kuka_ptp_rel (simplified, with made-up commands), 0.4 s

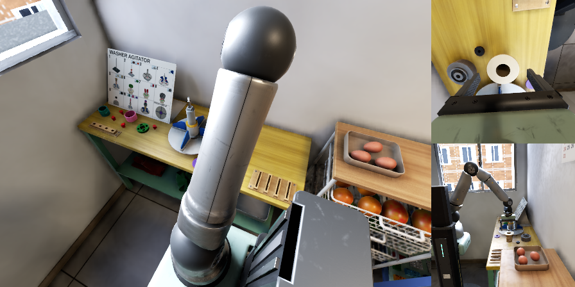R joints 102 25 27 120 -17 39 -64, 121 -424 109, 0 0 -100, 0 100 0, 105. Torso joints 425. Camera -37 80 712, 25 -58 -77, -92 -40 0

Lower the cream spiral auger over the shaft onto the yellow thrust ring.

PTP_REL {A1 -2.10, A2 3.66, A3 -2.45, A4 0.83, A5 -2.63, A6 -4.35, A7 2.17}
